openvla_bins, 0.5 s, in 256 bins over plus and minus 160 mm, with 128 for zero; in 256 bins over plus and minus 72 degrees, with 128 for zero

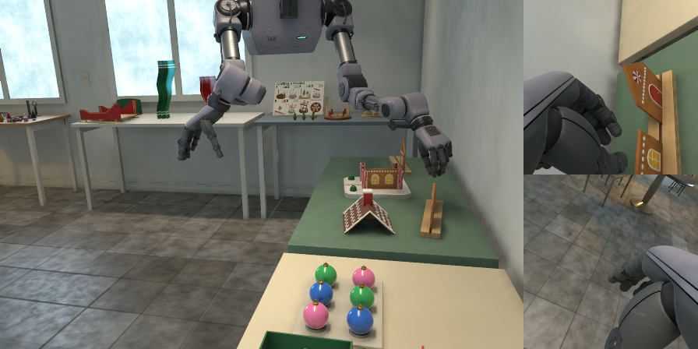R -169 -54 1207, 7 99 10, -93 3 37, 96, tips 15 -12 123, 26 105 124, 5 106 125, -16 106 122, -40 102 103. L 514 -9 1310, 19 96 20, -16 -18 97, 16, tips 15 -31 124, 22 -63 125, 5 -62 125, -11 -40 66, -27 -38 59. Base. Camera 1299, -5 -96 -26

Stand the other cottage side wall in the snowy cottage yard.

128 128 128 128 128 128 255 128 128 128 128 128 128 128 128 128 128 128 128 128 128 128 134 131 135 115 78 135 44 128 128 128 128 128 128 128 128 128 128 128 128 128 128 128 128 128 128
